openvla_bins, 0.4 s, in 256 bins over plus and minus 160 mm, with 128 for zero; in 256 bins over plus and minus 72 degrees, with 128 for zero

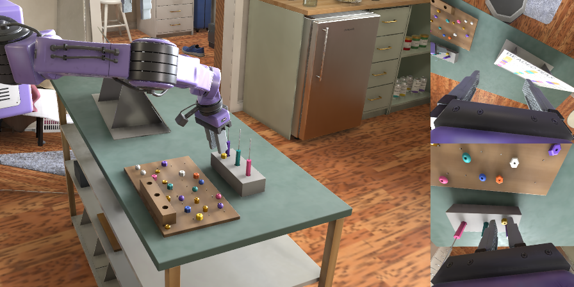R 8 6 1389, 17 79 59, -66 -36 66, 24. L -233 -388 1466, -4 89 45, -63 -37 68, 94. Base. Camera 721, 4 -89 -45

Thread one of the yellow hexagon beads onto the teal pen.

130 130 132 128 128 128 65 128 128 128 128 128 128 255 128 128 128
